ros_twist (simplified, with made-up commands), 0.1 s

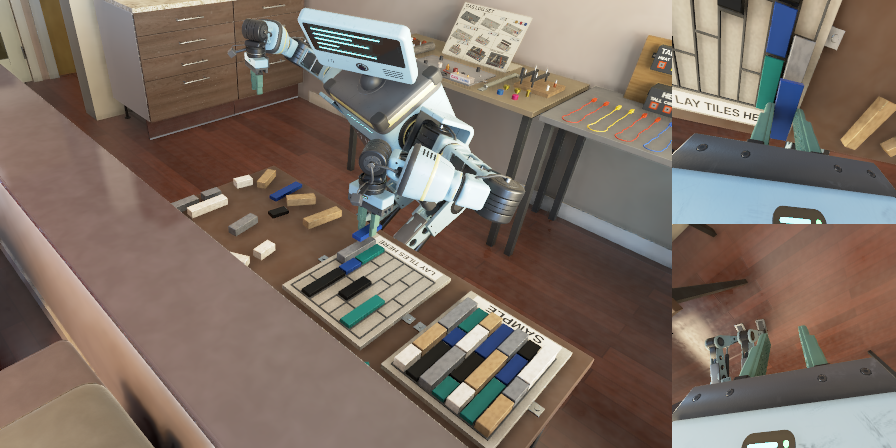R 364 -437 166, 0 1 -100, 0 -100 -1, 41. L 380 391 81, 0 0 -100, 32 -95 0, 27. Base. Camera 996 1269 842, -42 -70 -58, -88 47 6

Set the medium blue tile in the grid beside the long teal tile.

right_twist: {linear: {x: 0.000, y: 0.000, z: 0.000}, angular: {x: 0.00, y: 0.00, z: 0.00}}
right_gripper: {position: 0.041}
left_twist: {linear: {x: 0.036, y: 0.222, z: -0.005}, angular: {x: -0.01, y: -0.01, z: -0.12}}
left_gripper: {position: 0.019}
cmd_vel: {linear: {x: 0.000, y: 0.000}, angular: {z: 0.00}}
